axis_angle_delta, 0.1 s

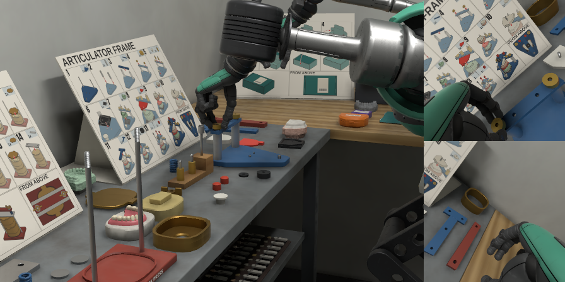R 521 -429 174, 1 -1 -100, 100 -1 1, 30, tips 15 24 124, 24 69 125, 6 70 125, -10 40 66, -22 39 59. L 533 -33 100, 0 1 -100, -99 15 0, 15, tips 16 -31 124, 23 -60 125, 6 -61 125, -10 -40 58, -21 -40 52. Base. Camera -33 1378 479, 37 -89 -27, -93 -38 -1

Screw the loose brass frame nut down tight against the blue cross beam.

right position: 0.0 0.0 0.0; gripper: 3.1; thumb: 0.0 0.0 0.0; index: 0.0 0.0 0.0; middle: 0.0 0.1 0.0; ring: 0.0 0.0 -0.1; little: 0.0 0.0 0.0
left position: 0.1 0.2 0.1; rotation: -0.03 0.01 -1.00 25.0; gripper: 0.0; thumb: -0.2 -1.3 -0.4; index: -0.1 0.5 -0.2; middle: 0.0 0.5 -0.2; ring: -0.1 -0.1 -0.1; little: 0.0 -0.1 -0.1
base: 0.0 0.0 0.0
